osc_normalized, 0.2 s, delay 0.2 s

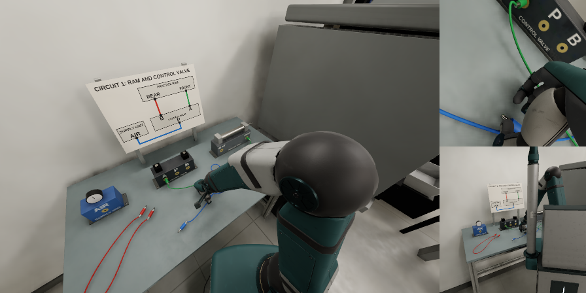R 351 254 7, -11 -12 -99, 75 64 -16, 16, tips 17 25 107, 17 69 108, 6 43 74. Base. Camera 22 175 658, 72 1 -69, 2 -100 0

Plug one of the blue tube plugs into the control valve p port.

[0.018, -0.034, 0.002, 0.000, 0.001, -0.027, 0.65, 0.000, 0.000, 0.000, 0.000, 0.000, 0.000, 0.000, 0.000, 0.000, 0.000, 0.000, 0.000]
